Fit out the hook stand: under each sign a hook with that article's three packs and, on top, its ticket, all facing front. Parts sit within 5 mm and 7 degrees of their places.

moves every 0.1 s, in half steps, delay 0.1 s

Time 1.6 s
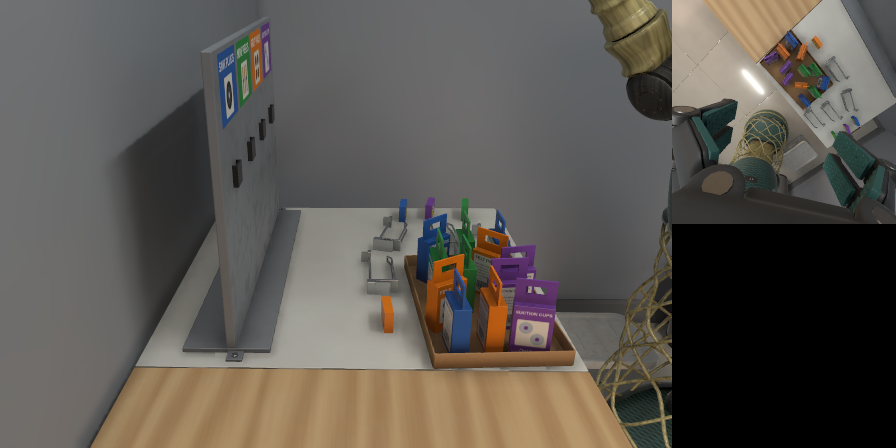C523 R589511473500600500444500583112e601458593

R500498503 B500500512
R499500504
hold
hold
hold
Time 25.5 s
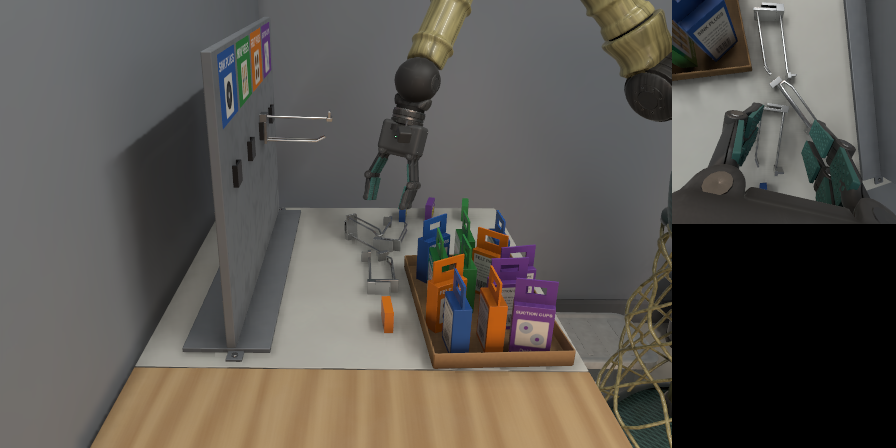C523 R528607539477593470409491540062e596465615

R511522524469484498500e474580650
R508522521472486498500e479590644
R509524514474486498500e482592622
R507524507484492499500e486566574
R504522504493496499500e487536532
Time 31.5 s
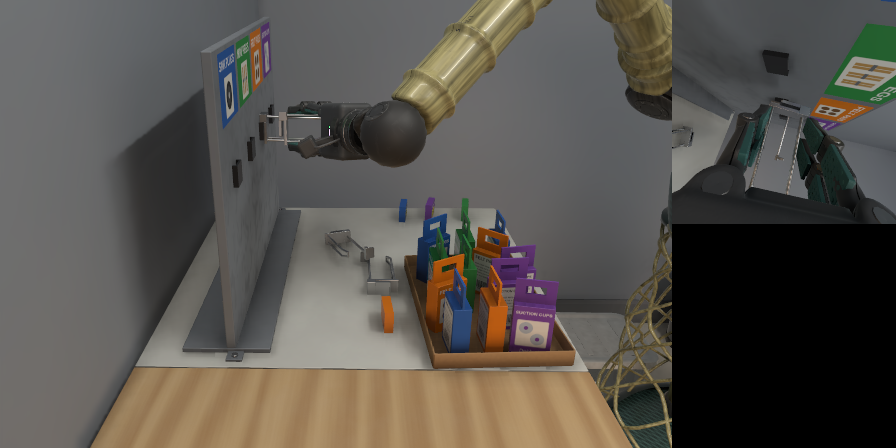C523 R490561496446517582501402521045e602490513

hold
hold
R487494491501498501500
R471490484501496501500
R460490479
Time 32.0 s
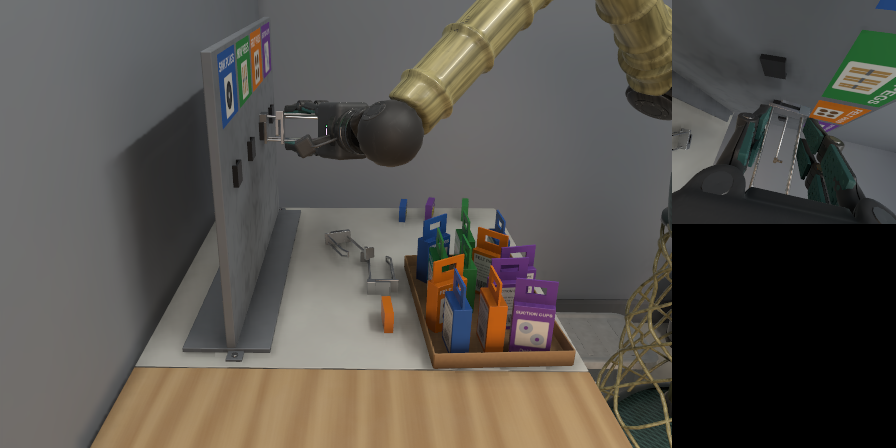C523 R487560495445517582501402520045e601492512

R455490478
R461496483
R470500489e479526499
R484504494e485518502
R496510499
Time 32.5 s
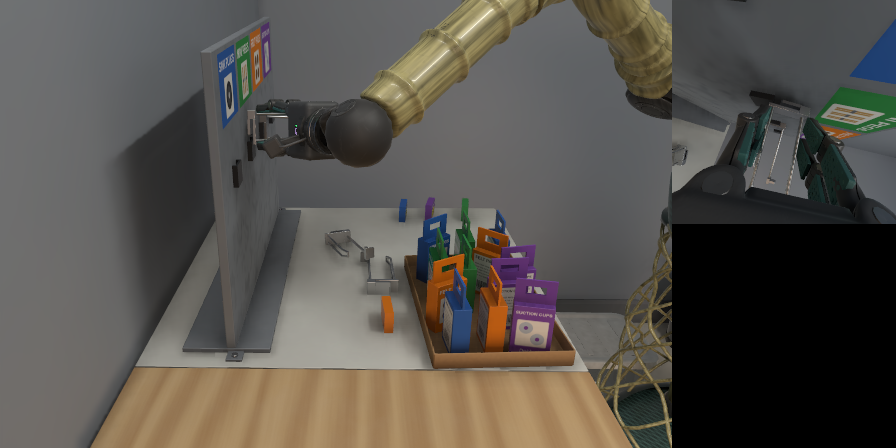C523 R478559491445517582501402520045e595500511

R497512503503498500500
R497510506506500500500
R497512503514500499500
R497514500523498499500
R499512501515500498500
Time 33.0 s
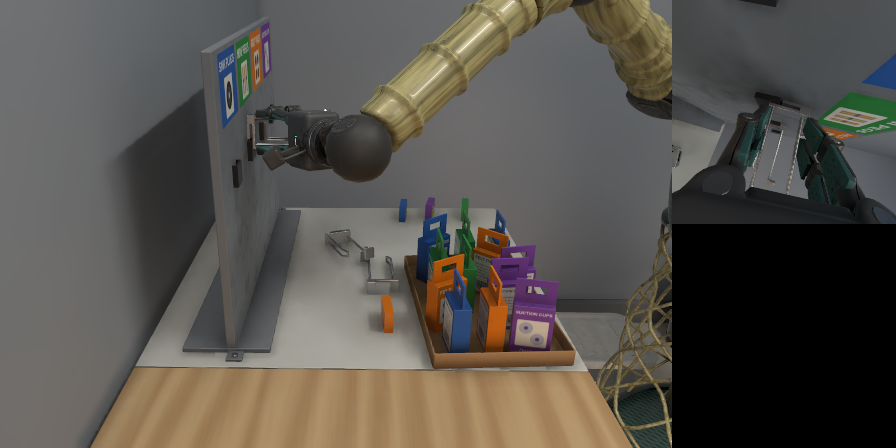C523 R478562491444508582500401510045e595504508

R497506503
hold
hold
R499510501507500501500
R501520499513500501500
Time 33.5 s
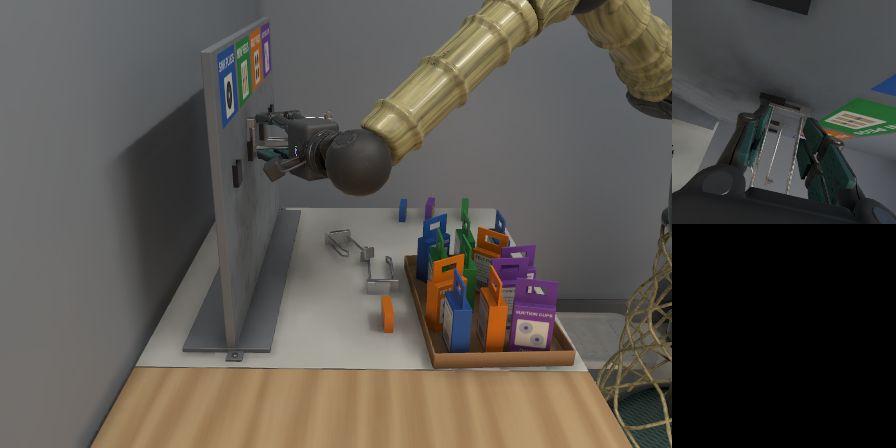C523 R478563491444505583501400506045e595506507

R501522499511500500500
R501518499508500500500
R501512499
R500506500
R501502501
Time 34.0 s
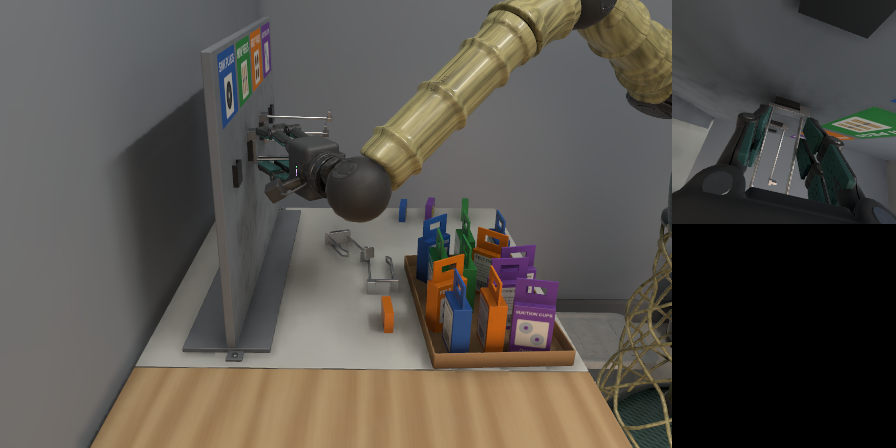C523 R478568490444499583500400499045e595511504

hold
hold
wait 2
R500500500500500500517
hold
hold
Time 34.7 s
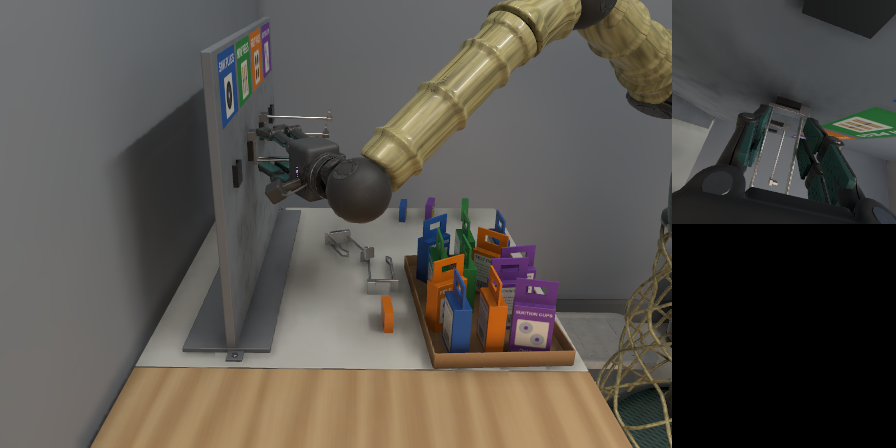C523 R478568490444500583500400500057e595510504

hold
hold
hold
R513498482
R527498462e511504485
R545500436e520510475
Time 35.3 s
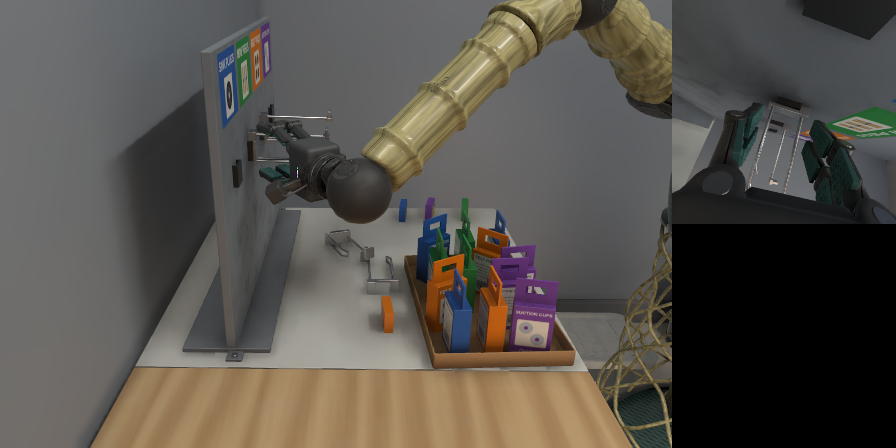C523 R480568488444500583500400500062e596511503

R558504423497498497491e528508469
R558512434490494491500e532484483
R551520463478488483500
R541534500465480467500
R535546524453474457500e493376597
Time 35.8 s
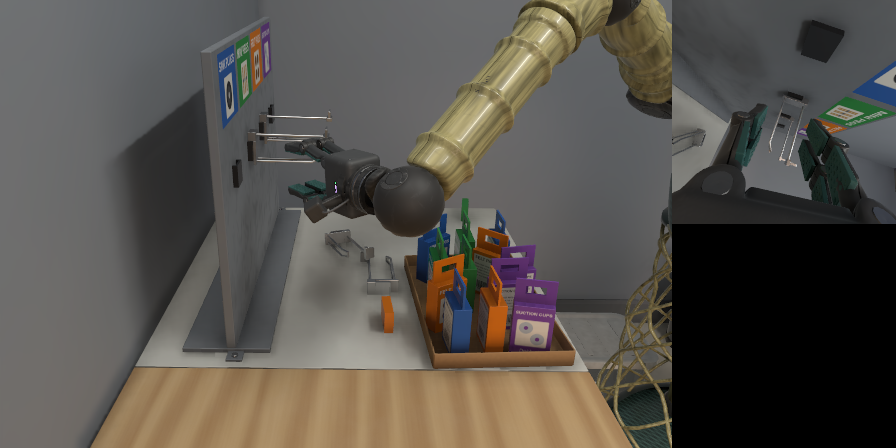C523 R493572473439515578490401511053e603501503

R534554537446466450500e475370637
R537558537447462448500e474384650
R537554534451462452500e468410650
R534550531454462458500e456436660
R528546534457462461500e443462668
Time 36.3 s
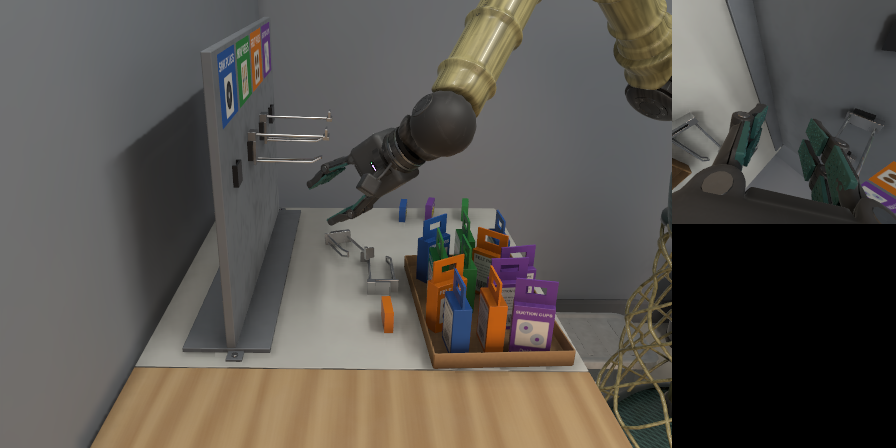C523 R504587481438569536443428539053e596474540

R525544534460464466500e440484665
R527542530462466470500e441500658
R528540526463466472500e456508636
R527538527463466472500e464514625
R525536529464466475500e459530628
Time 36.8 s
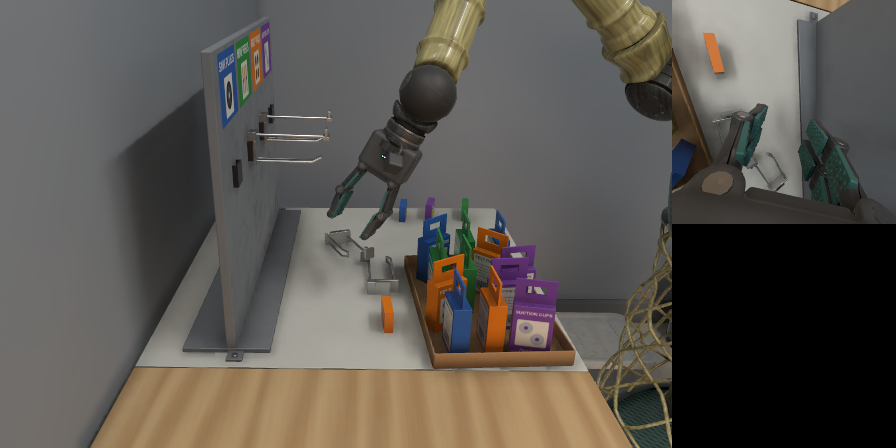C523 R512598489456589489414462534053e585473578

R522534526464468477500e449552635
R519532523468472479500e445572637
R516528521471476481500e443592635
R518528519472476483500e448608637
R519530520471476484500e452624635
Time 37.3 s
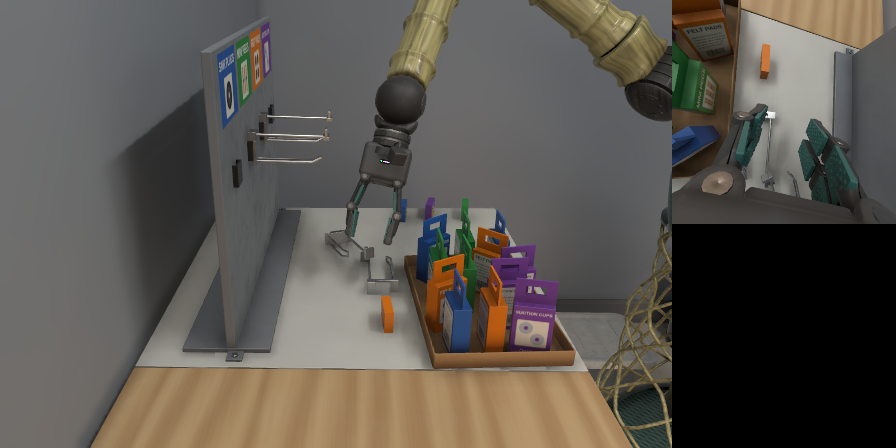C523 R518606494481586453402487517053e572492613

R518534522470476483500e458636625
R512534519477482487500e473612592
R505532513488490492500e484572547
R502520504496496496500e491536519
Re497512506
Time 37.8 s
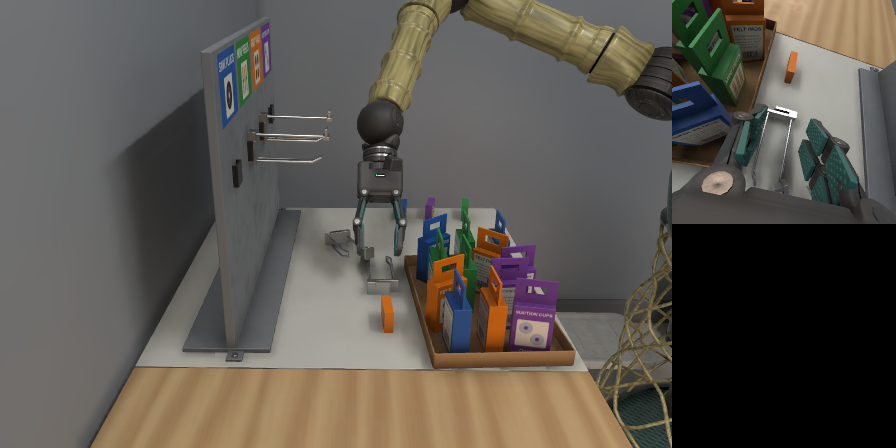C523 R521613498498577437400500503053e566513632

R503502500
hold
hold
hold
hold
